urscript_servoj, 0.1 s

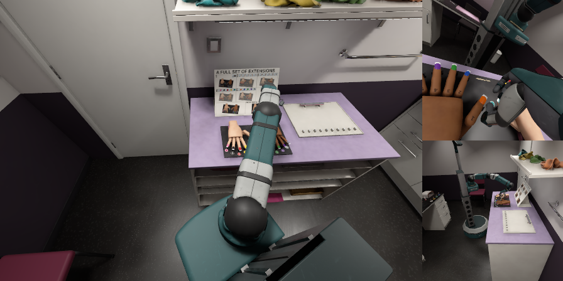R joints 48 73 41 106 -167, 407 -422 75, -15 -4 -99, -52 85 5, 16, tips 16 25 106, 17 69 107, 6 44 74. Torso joints 656. Base. Head -29 52. Camera 6 136 781, 54 -30 -78, -49 -87 0
servoj([0.8416, 1.2734, 0.7160, 1.8557, -2.9191])
rq_move(212)
set_thumb([0.016, 0.025, 0.106])
set_index([0.017, 0.069, 0.107])
set_middle([0.006, 0.044, 0.074])
set_torso([0.656])
set_base([0.000, 0.000, 0.0000])
set_head([-0.5138, 0.9014])

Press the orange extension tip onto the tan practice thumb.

servoj([0.8442, 1.2791, 0.7401, 1.8686, -2.8913])
rq_move(210)
set_thumb([0.016, 0.024, 0.107])
set_base([0.000, 0.000, -0.0003])
set_head([-0.5162, 0.9014])
